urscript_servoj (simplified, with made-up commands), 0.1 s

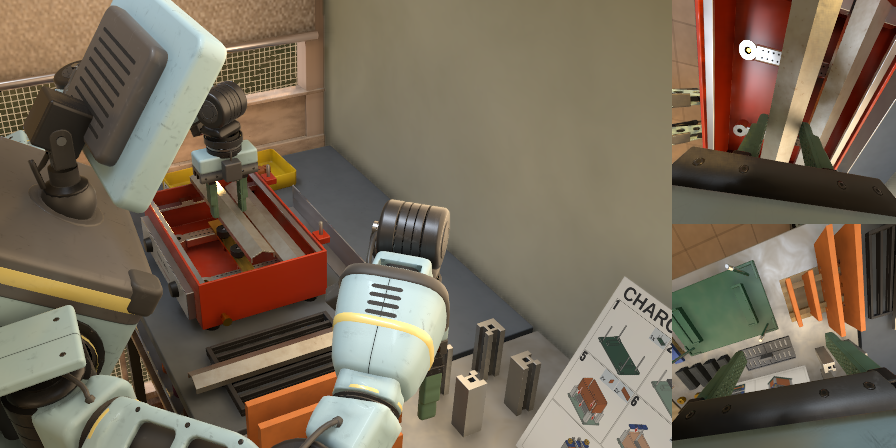R joints 129 56 -70 104 -78 115 -129, 477 -318 242, 0 0 -100, 0 100 0, 110. L joints 140 69 -98 122 101 -95 -31, 424 324 143, 0 0 -100, 100 9 0, 44. Torso joints 344. Base. Camera 107 -1007 943, 32 79 -53, 93 -37 0
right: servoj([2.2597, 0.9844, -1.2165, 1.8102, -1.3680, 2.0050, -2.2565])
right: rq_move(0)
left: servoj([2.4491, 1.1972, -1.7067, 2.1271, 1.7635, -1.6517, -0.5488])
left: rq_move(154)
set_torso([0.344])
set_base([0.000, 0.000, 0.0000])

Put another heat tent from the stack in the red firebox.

right: servoj([2.2599, 0.9847, -1.2166, 1.8112, -1.3679, 2.0053, -2.2560])
left: servoj([2.4056, 1.2034, -1.7203, 2.1428, 1.7207, -1.6151, -0.5440])
left: rq_move(177)
set_base([0.000, 0.000, 0.0003])
